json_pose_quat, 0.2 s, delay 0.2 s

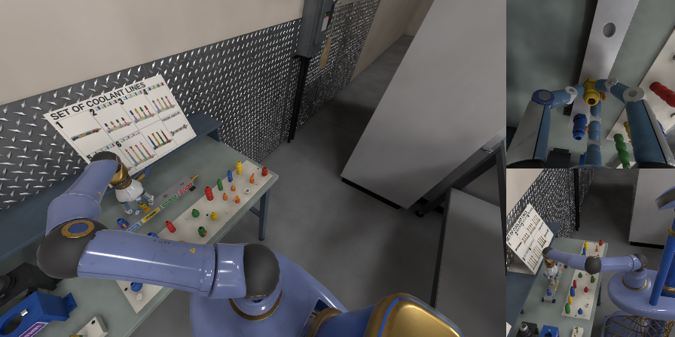R 595 73 65, -1 0 -100, -97 24 1, 24, tips 0 -20 145, 22 3 146, -9 15 144. Base. Camera -9 90 730, 43 -52 -74, -77 -64 0
{"arm": {"position": [0.595, 0.073, 0.065], "rotation": [0.002, 0.615, -0.788, -0.003], "gripper": 0.024, "thumb": [0.000, -0.020, 0.145], "index": [0.022, 0.003, 0.146], "middle": [-0.009, 0.015, 0.144]}, "base": [0.000, 0.000, 0.000]}

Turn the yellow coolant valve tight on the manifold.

{"arm": {"position": [0.594, 0.072, 0.082], "rotation": [0.002, 0.615, -0.789, -0.004], "gripper": 0.041, "thumb": [0.000, -0.029, 0.146], "index": [0.026, 0.012, 0.146], "middle": [-0.023, 0.016, 0.146]}}
